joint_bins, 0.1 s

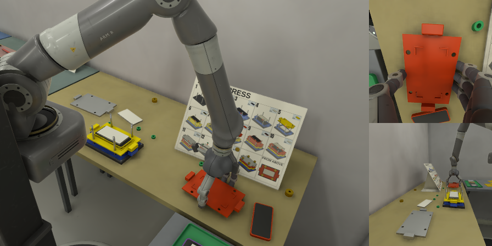R joints 51 51 -4 107 2 26 -56, 357 -417 27, 0 0 -100, 98 -21 0, 113, tips 0 -70 176, 30 66 178, 0 66 178, -30 66 178. Torso joints 856. Base. Camera -333 -577 794, 75 31 -58, 43 -90 7

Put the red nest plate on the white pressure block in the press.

128 127 128 129 128 128 128 164 128 128 128 128 128 128 128 128 128 128 128 128 128 128 128 128
